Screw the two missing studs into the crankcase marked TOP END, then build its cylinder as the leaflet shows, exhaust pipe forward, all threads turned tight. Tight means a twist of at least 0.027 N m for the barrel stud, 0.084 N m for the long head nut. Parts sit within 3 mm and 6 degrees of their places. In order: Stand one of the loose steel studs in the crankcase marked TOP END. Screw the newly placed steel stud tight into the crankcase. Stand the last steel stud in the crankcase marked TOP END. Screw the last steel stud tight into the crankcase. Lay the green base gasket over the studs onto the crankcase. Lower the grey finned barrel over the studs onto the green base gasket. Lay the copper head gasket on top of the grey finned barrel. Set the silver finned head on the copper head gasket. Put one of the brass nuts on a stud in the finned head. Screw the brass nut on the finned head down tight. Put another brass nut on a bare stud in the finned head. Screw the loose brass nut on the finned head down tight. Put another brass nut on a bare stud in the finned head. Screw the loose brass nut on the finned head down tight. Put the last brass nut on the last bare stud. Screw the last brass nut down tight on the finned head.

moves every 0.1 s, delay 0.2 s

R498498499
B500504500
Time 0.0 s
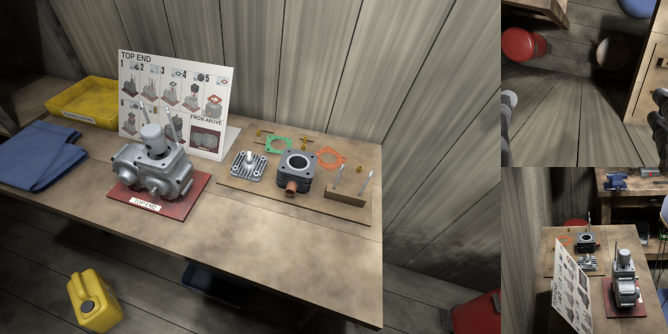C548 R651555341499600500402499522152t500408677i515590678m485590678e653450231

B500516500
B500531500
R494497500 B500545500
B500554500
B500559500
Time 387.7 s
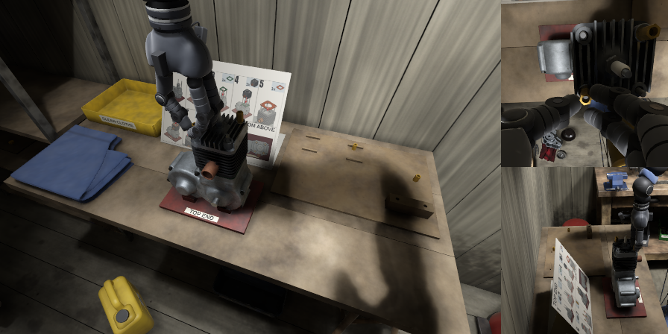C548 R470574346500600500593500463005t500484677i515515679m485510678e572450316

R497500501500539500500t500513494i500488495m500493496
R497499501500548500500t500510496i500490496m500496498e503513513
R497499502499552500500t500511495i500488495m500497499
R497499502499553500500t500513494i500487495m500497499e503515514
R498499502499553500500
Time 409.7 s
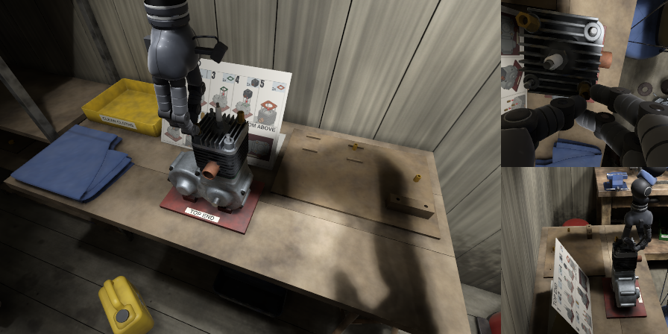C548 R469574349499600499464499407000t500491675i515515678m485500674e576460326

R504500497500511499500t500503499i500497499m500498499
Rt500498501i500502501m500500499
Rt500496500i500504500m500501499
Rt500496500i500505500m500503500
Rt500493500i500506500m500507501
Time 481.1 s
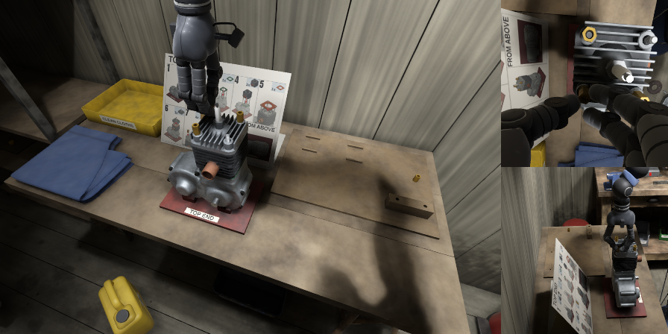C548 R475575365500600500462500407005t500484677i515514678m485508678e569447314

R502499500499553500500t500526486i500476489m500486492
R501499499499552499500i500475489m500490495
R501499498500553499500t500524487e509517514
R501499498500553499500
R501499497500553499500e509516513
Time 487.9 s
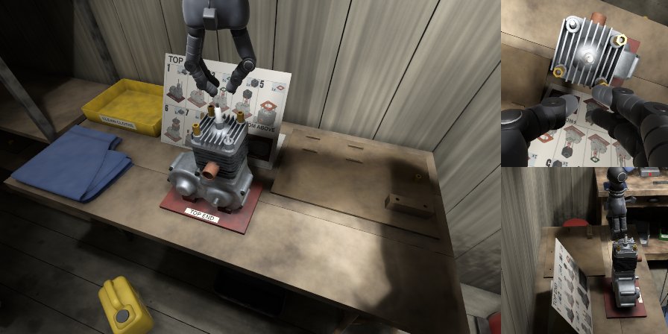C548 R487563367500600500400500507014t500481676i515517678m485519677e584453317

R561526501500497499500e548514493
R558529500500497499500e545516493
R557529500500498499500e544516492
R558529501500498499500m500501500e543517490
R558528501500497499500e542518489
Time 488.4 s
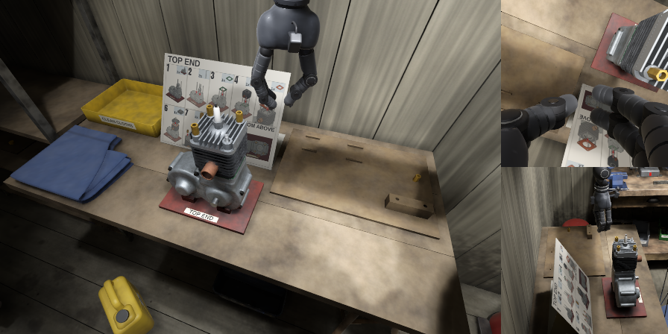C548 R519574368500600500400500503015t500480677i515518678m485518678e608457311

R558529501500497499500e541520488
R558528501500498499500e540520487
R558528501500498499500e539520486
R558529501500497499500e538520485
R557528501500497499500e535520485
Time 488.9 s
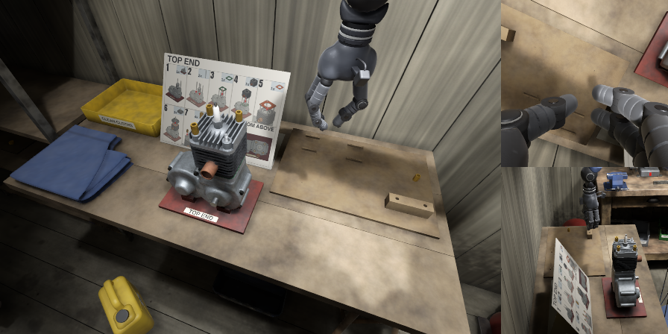C548 R550589369500600499400500498015t500480677i515518678m485519678e630467305

R558529501501498499500e535522484
R558528501501498499500e541535485
R559529501500497499500e542540485
R559529501e536534483
R558528502501498499500e529525482
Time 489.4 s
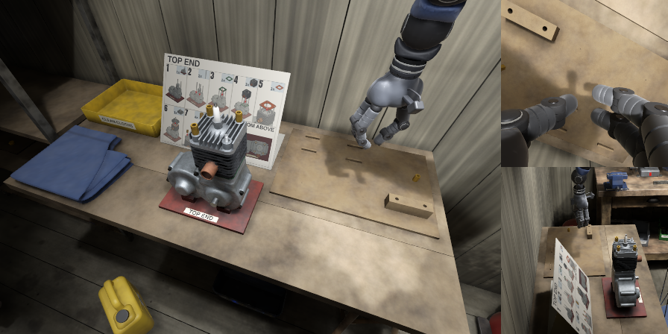C548 R581605370499600499400499493015t500480677i515518678m485519678e650479296

R558528501501498499500e530530481
R558527501501497499500e532538481
R555527501e527535483
R549524501500498499500
R537522501
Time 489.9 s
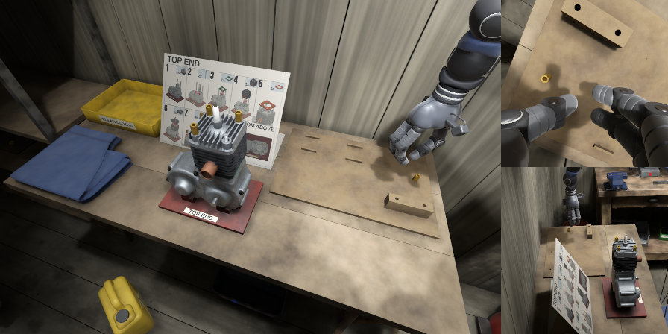C548 R611620371499600499401499489015t500480677i515518678m485519678e667496286

R525520500501499499500
R513517500501499499500
R505513499e505515501
R499506500e503511502
R498502499e502507501
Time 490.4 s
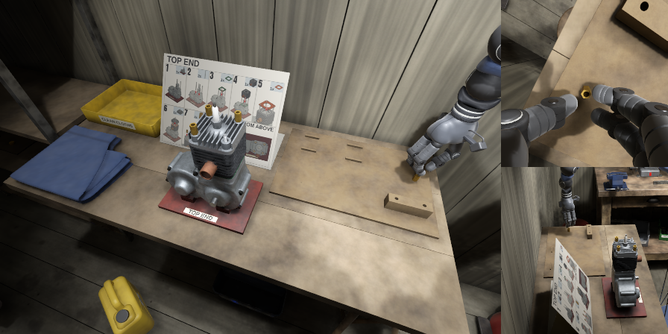C548 R626632372499600499401499486015t500480677i515518678m485519678e674506282

Re501504501
hold
hold
R497500503
R496503506500499499500
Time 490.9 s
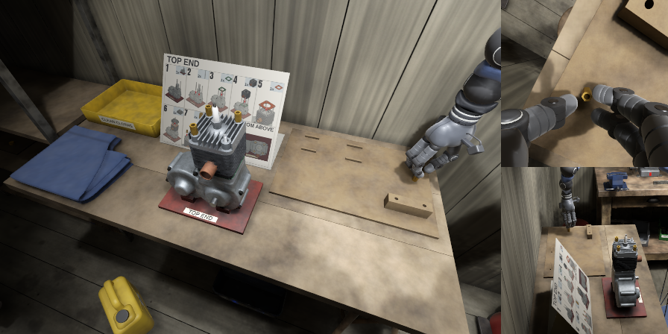C548 R626633372500600500401500486015t500480677i515518678m485519678e675509282

R496509505
R498514502
R499514499
R499508499501500500500e505513499
R499504499e506516498
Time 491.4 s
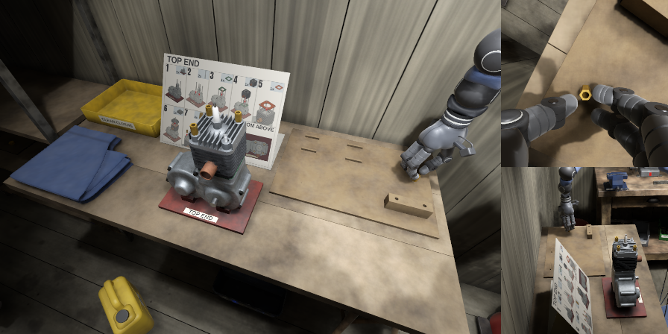C548 R625638374501600499401500485015t500480677i515518678m485519678e674510285

R499502499e505517500
Re503510500
R499499499
hold
Rt500505500i500496500m500496500
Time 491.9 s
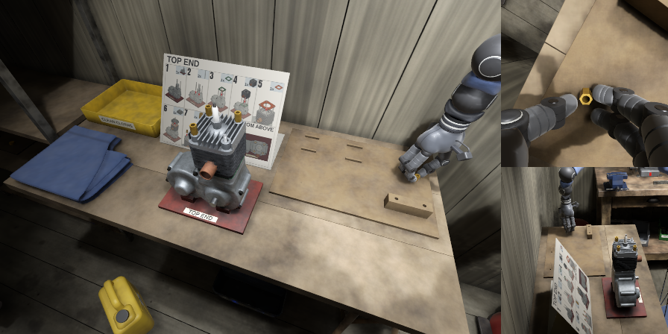C548 R625641374500600500401500485015t500480677i515518678m485519678e675516285

hold
Rt500505500m500496500
Rt500505500i500496500m500495500
Rt500501500i500501500
Rm500495500
Rm500495500
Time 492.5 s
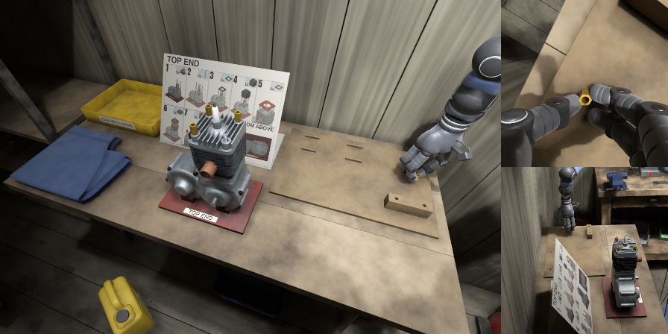C548 R625641374500600500401500485007t500485677i515515678m485515678e676516285

Rm500495500
Rt500503499i500498500m500499500
Rt500508497i500495498m500497498
Rt500512495i500491497m500495497
Rt500512495i500490497m500494497
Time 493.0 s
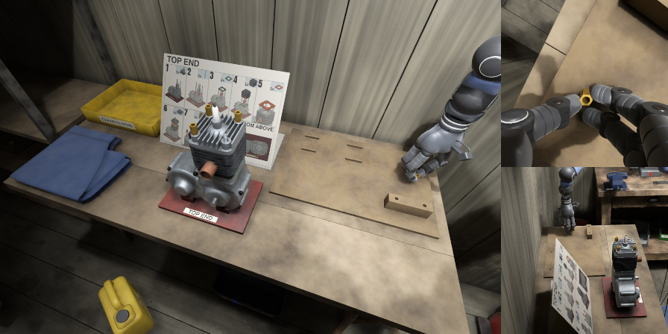C548 R625641374500600500401500485004t500485677i515516678m485508678e676516285

Rt500509496i500489496
hold
R499496500i500488496m500497499
R499493500
R499489500
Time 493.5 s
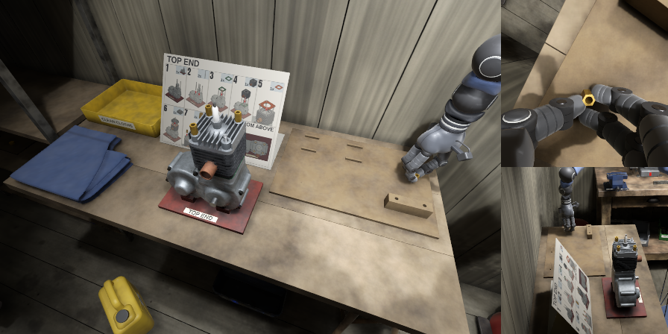C548 R625641374500600500401500485000t500490675i515517678m485504675e676516285

R498485499
R498483499
R498484499
R499487499
R499491500
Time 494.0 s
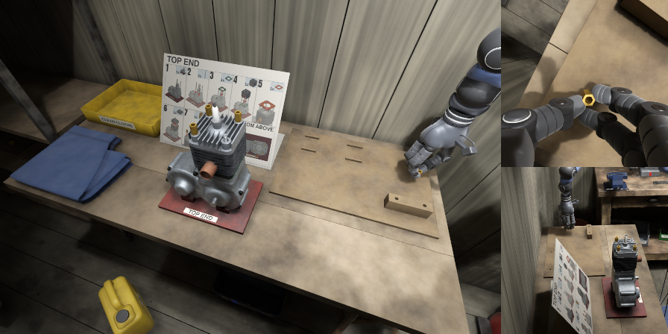C548 R625635374500600500401500485000t500490675i515516678m485504675e676514283

R499495500t500508497i500487495
hold
hold
R489493497500499500500e497496503
R477487495500497500500e495492505
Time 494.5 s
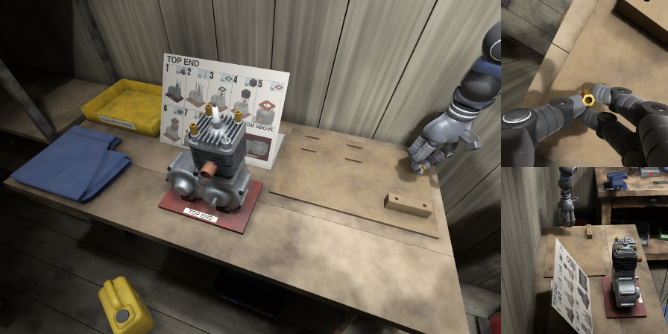C548 R625632374500600500401500485000t500490676i515516678m485503675e676513283

R464479493500493500500e492489508
R454474491499490500500e488485512
R448471489499488500500e485482514
R445470489499488501500e483481515
R445470489499488501500e481480516
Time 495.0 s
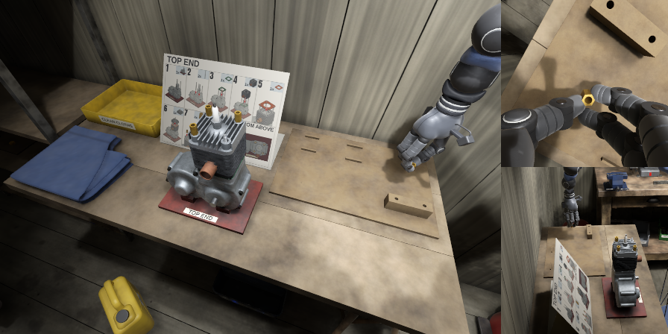C548 R612625371500600500403500477000t500490676i515516678m485503675e672507286

R443469489499487501500e478479518
R443470488498487500500e477479519
R443469488499487500500e475479519
R444470489499487501500e474479518
R444469489499487501500e472478518
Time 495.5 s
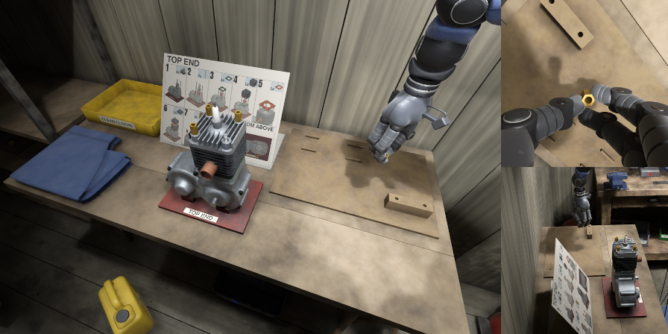C548 R584610365501600499411500455000t500490676i515516678m485503675e661495295

R444469489498488501500e470478518
R443470488498488501500e468478518
R443470489499487501500
R443469489499487500500
R444470488499487500500e464479515
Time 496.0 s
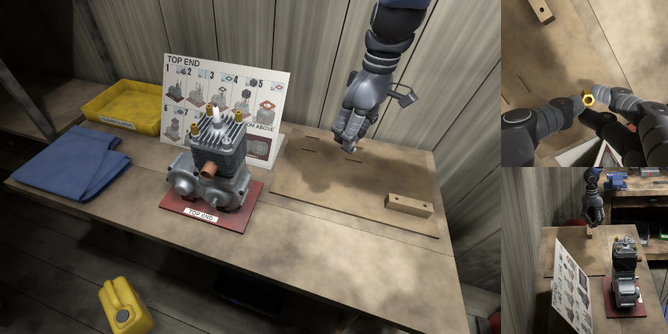C548 R556595359501600497423499437000t500490676i515516678m485503675e645482305

R444470488499487501500e462478512
R443469488499487501500e461478511
R444469489499488500500t500508497i500486494e459479511
R444469489499488500500e458479509
R444470488499487500500e458480507
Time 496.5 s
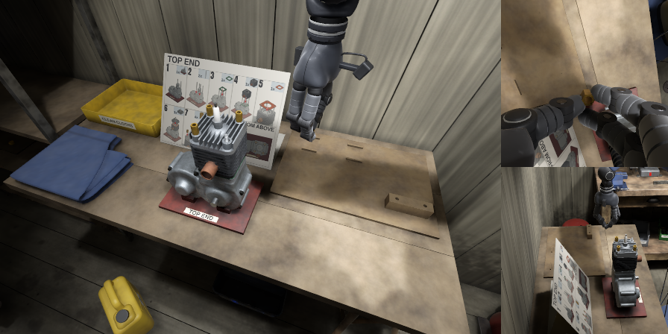C548 R527580353502600497440499420000t500490676i515516678m485503675e624469312

R445470488499487501500e457481505
R446472489499488501500e456479501
R449475490500489500500e454470491
R454482490500490500500e457474490
R466496492500492500500e471490499
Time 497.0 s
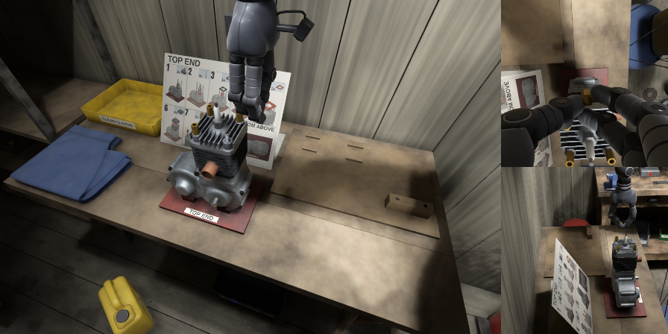C548 R499565348504600496459497409000t500489676i515515678m485503675e599456315

R480511495500494501500e485504509
R492517499500496501500
R498514500
R499507499
hold
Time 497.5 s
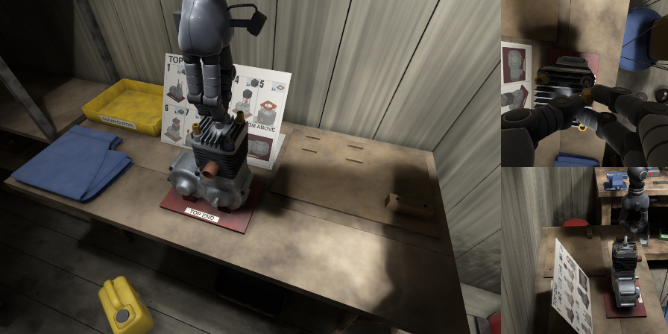C548 R485565345505600496472497404000t500489676i515515678m485503675e585451315

hold
hold
R502502497502500502500
R504505495503500504500
R504507495503500504500
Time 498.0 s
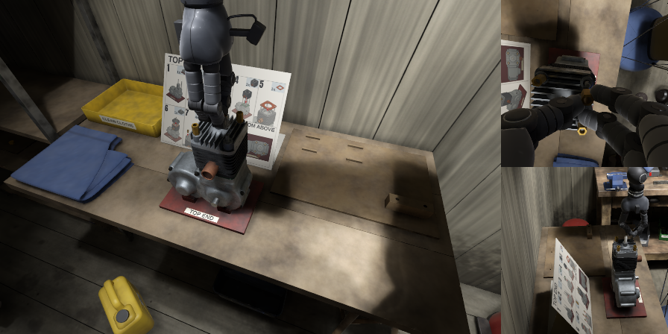C548 R485567345504600496472498404000t500489676i515515678m485503675e585452316

R501506497
R498504499
R497502499
R498501499
hold
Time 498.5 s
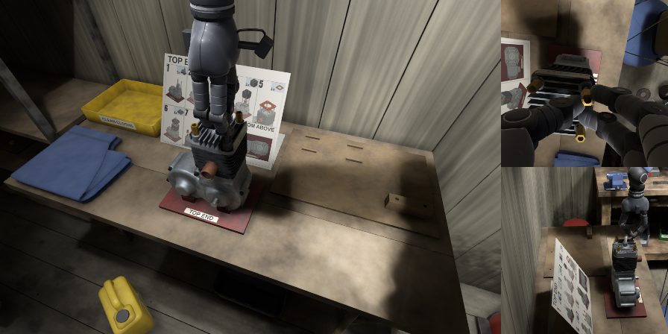C548 R486570343500600500472500404000t500489676i515515678m485503675e591455317

R499499499
hold
hold
R498500499500500499500
hold
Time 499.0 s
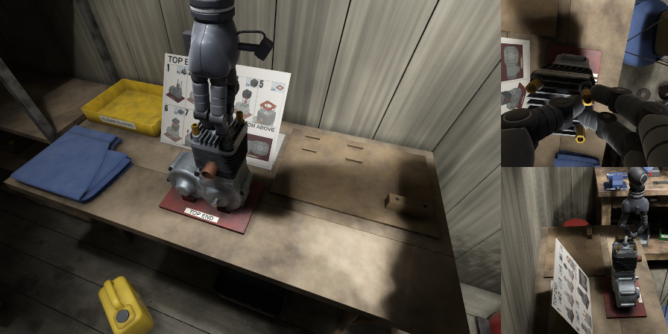C548 R486570343500600500472500404000t500489676i515515678m485503675e591455317

R498501499
R499502499
R499503499
R499503499
hold
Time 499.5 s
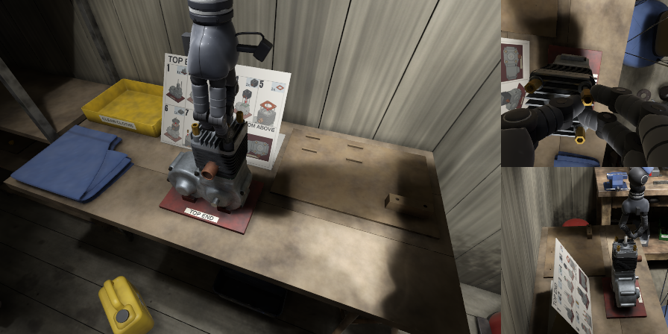C548 R486571343500600500473500404000t500489676i515515678m485503675e590455317

hold
hold
R499501499t500511495i500484493m500496498
R499504499m500495498
R499504499
R498503499500502500500
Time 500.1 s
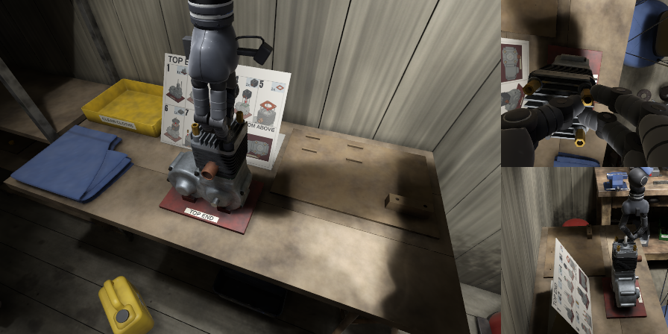C548 R486572343500600500473500404000t500489676i515515678m485503675e590456318

R499501499500510500500
R499500500500518500500e502504502
R500499500500526500500
R500498500500531499500
R501498499500534499500
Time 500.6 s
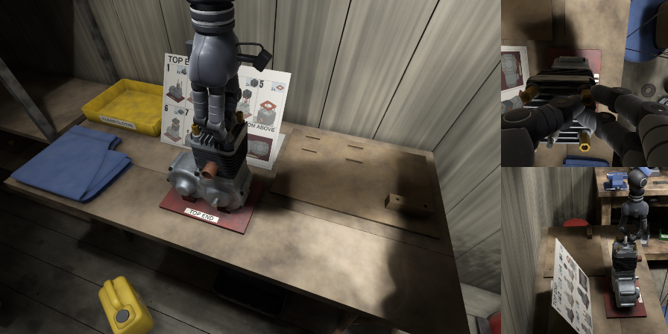C548 R486574343500600499460500408000t500489676i515515678m485502675e591457319

R500498499500534500500e504507505
R501498499500534500500
R501498498500533500500
R500498498500532499500
R500498498500529499500t500510496i500489496m500498499
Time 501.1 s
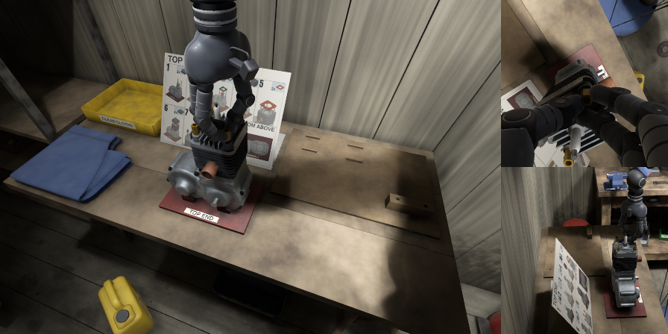C548 R487574344500600500416500445000t500488676i515514677m485501675e592461321

R500498498500523500500t500503499i500496499m500499500e502504503
R499498498500515500500t500499500i500501500m500501500
R499498498500507500500t500498500i500502500m500502500
Rt500497500i500503500m500504500
Rt500496499i500504499m500505500
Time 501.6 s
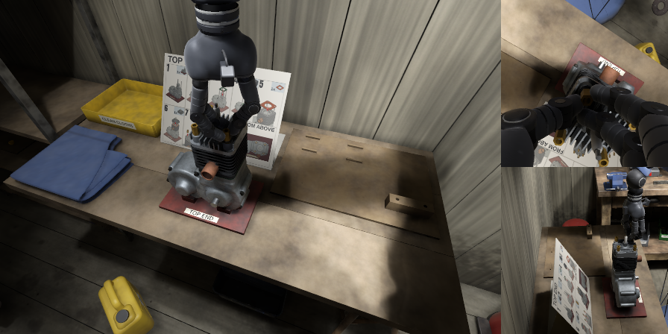C548 R488574344500600500401500487000t500487677i515515678m485502675e594463323

R498499499t500493499i500506500m500513502
Ri500504500m500513502
Rt500496500i500500501m500511502
R499499499500496500500m500506502
R499499497500484500500m500503501
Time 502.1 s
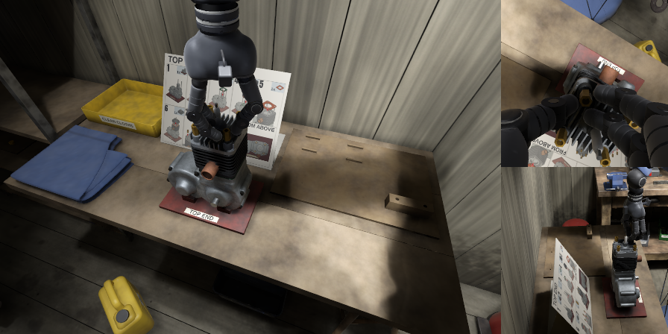C548 R488574344500600500401500489014t500480676i515521677m485513676e594463324

R499499495500472500500m500502501
R499499494500463500500e499492493
R501498495500458500500e500490491
R502498495500455500500e502491491
R503499497501454500500e503493492
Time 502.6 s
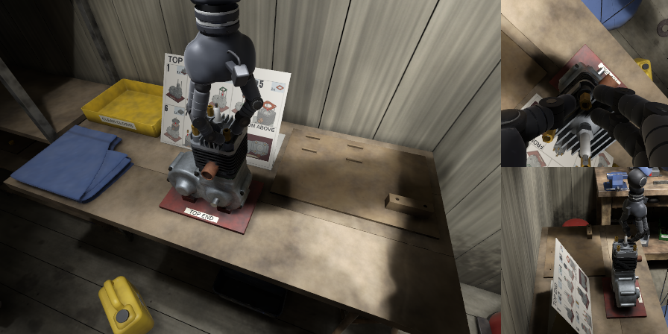C548 R488574343500600500410500456018t500479676i515519678m485519678e593462322

R502499500501455500500
R500499502500456500500t500504500i500495500m500495500
R499499502500458500500e497492493
R498499501500463500500t500504500i500495500m500495500
R499498500501474500500t500504500i500495500m500499500
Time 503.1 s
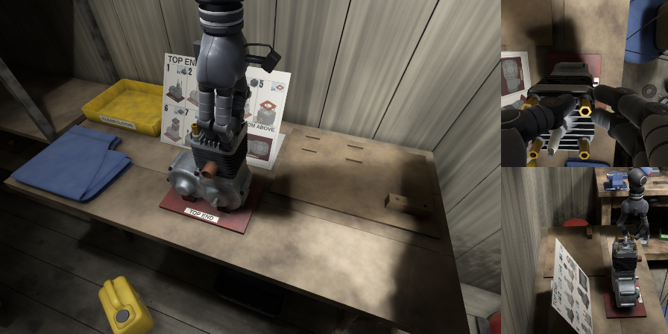C548 R489574342500600500470500405017t500479676i515519678m485519678e593457318

R499499500500490500500t500504500i500495500
R499499499500514500500t500504500i500495500
R499500497500534500500t500499500i500495500e504508506
R499499496500545500500t500503498i500497498m500495498
R498499495500550499500t500509496i500494497m500490496e504510508
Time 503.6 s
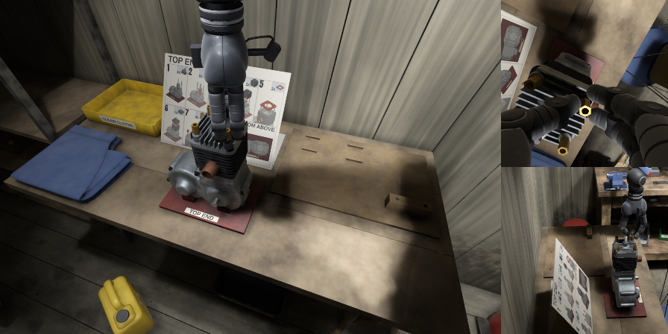C548 R489574343500600500499500400006t500485677i515511678m485516679e593455317

R497500496500550499500t500515494i500491495m500487495e502510509
R496500497500550500500m500487495e502510509
R496499497500550500500e503511509
R495499497499550500500m500487495e501511509
R494499498499551500500i500497499m500486495e500511509
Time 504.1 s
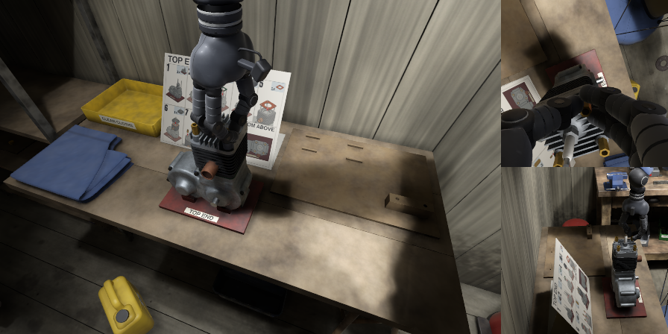C548 R489574341500600500423501436000t500488675i515502674m485514678e594460320

R495499498500550500500t500512495e500511509
R495500499500548500500t500509496i500498499m500490496e500509508
R495500500500538500500t500503499i500499500m500496499e498499500
R496499500500526500500t500499500i500501500m500501500e496490493
R497499499500513500500t500498500i500503500m500502500e497491493
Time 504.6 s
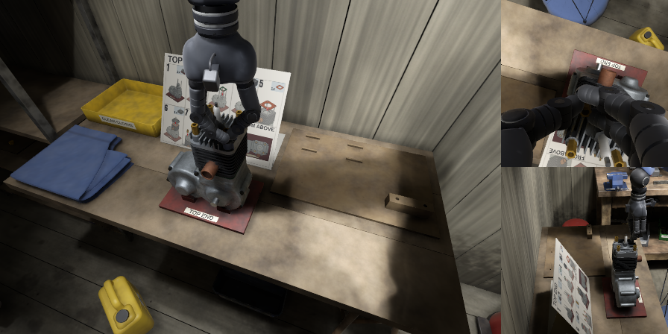C548 R487574340500600500402500519000t500488675i515502674m485514678e594464324

Rt500497500i500504500m500504500
R499500500t500497499i500505500m500505499
R499499500500500500500t500494500i500512502m500505500
R499499499t500494500i500512503m500502500
R499499498500496500500t500497501i500511503
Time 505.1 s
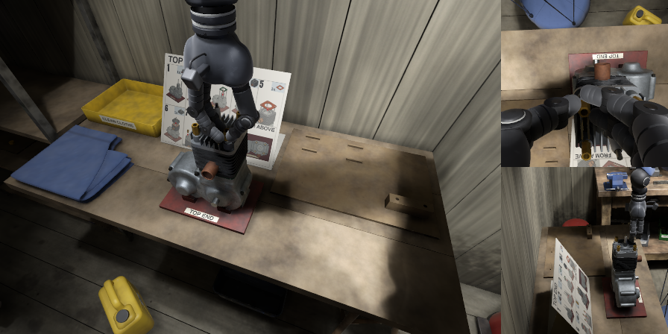C548 R487574341500600500409500542004t500484676i515505674m485517678e593461322

R500499498500482500500i500507502
R501499499500466500500e501494494
R502499500500456500500
R502499500501451500500
R501499500501450500500e500491491
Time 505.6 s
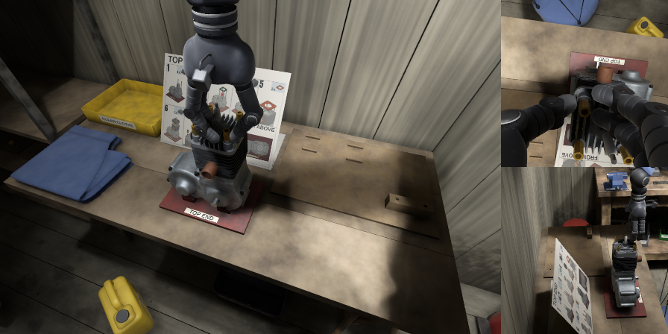C548 R487574340500600500402500519017t500479676i515518678m485520678e593460321

R501499501500450500500
R501498501500450500500t500505500i500496500m500495500e498490491
R501499502501450500500
R500499502501450500500e497490491
R500499502500450500500t500505500i500496500m500495500
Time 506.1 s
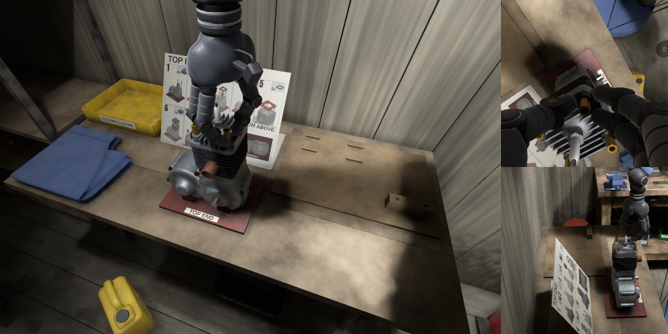C548 R489574341500600499424500435016t500480676i515518678m485519678e593455316

R499499502500450500500t500499500i500496500m500499500e496491492
R499499502501459500500t500499500
R499499501501473500500i500496501
R499499499500499500500i500496500m500500499
R499500497500524500500i500495500e503506504
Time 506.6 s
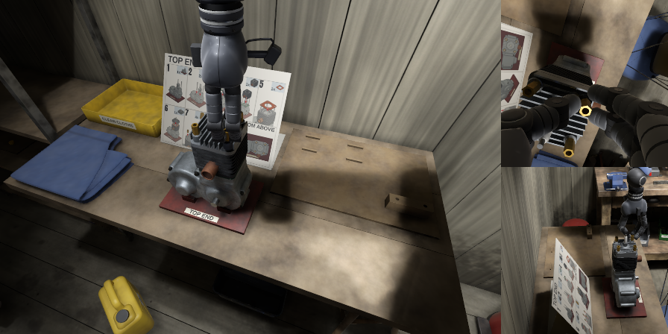C548 R489574343500600500499500400007t500484677i515512678m485516679e590450312

R499500497500541500500t500504499i500498499m500496499
R498499496500548500500t500510496i500495497m500491497e505510509
R497499496500550500500t500515493i500492495m500487495e504510510
R497499496500550499500i500492496m500487495e503510510
R496499496499551500500t500513494m500487495e503512510
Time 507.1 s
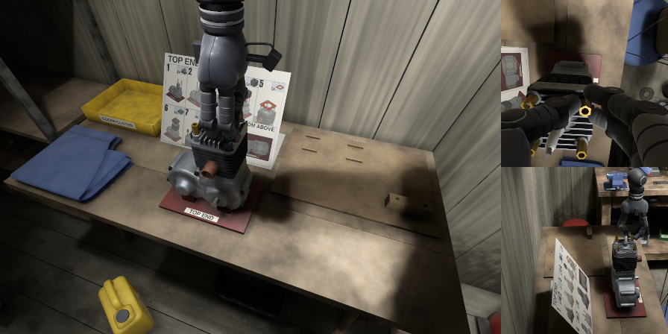C548 R489574342500600500460500409003t500485676i515507677m485515678e592452314

R495499497499551500500t500512495e502511510
R495499497500550500500e502511510
R495499498500550499500e501512511
R495499499500550500500e501512510
R495499499500544500500t500506498i500499500m500494498e501510508
